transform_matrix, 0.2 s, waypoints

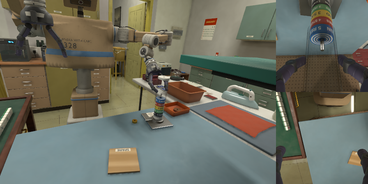R 436 -122 353, 0 0 -100, 0 100 0, 126, tips 0 -74 146, 0 74 147. L 459 392 197, 69 15 -71, -22 98 0, 52, tips 0 35 145, 0 -34 146. Base. Camera 1049 39 425, -88 33 -35, 32 94 8
right matrix: -1.000 0.000 0.000 0.436 0.000 1.000 -0.002 -0.122 0.000 -0.002 -1.000 0.353; gripper: 0.126; thumb: 0.000 -0.074 0.146; index: 0.000 0.074 0.147
left matrix: -0.688 -0.219 0.691 0.459 -0.156 0.976 0.154 0.392 -0.708 -0.002 -0.706 0.197; gripper: 0.052; thumb: 0.000 0.035 0.145; index: 0.000 -0.034 0.146
base: 0.000 0.000 0.000

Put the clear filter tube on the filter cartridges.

right matrix: -1.000 -0.001 0.000 0.436 -0.001 1.000 -0.002 -0.121 0.000 -0.002 -1.000 0.353
left matrix: -0.689 -0.219 0.691 0.459 -0.157 0.976 0.154 0.393 -0.708 -0.002 -0.706 0.171; gripper: 0.038; thumb: 0.000 0.012 0.139; index: 0.000 -0.001 0.136
